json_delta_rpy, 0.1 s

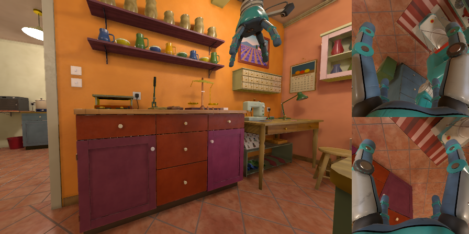R 434 -382 1060, 0 0 -100, 0 100 0, 126, tips 0 -73 123, 72 0 123, 0 72 123, -72 0 123. L 411 86 1147, 0 0 -100, 0 -100 0, 126, tips 0 73 123, 73 0 123, 0 -73 123, -73 0 123. Base. Head -21 2. Camera 166 -32 881, 93 -36 -4, -36 -93 0

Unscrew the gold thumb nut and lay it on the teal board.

{"right": {"position": {"x": -0.7, "y": -0.6, "z": -0.2}}, "left": {"position": {"x": -0.5, "y": 0.0, "z": 0.2}}, "base": {"forward": -0.2, "left": 0.8, "turn_left": -0.8}}
